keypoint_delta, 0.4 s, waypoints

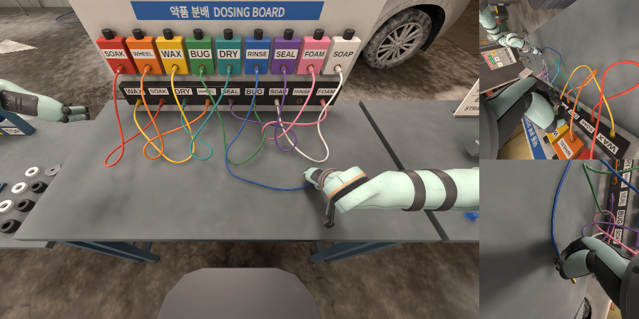R 240 471 251, 55 81 19, -56 19 80, 0, tips 19 49 95, 14 60 92, 3 47 105. L -348 251 316, -1 59 80, -95 -27 18, 0, tips 14 -31 91, 15 -47 91, 5 -37 62. Base. Head 0 45. Camera 1327, 0 81 58, 100 0 0

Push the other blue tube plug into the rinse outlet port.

R500500500519493474482506526t491465509i499509494m501513498 L500500500t500500500i500500500m500500500 B500500500
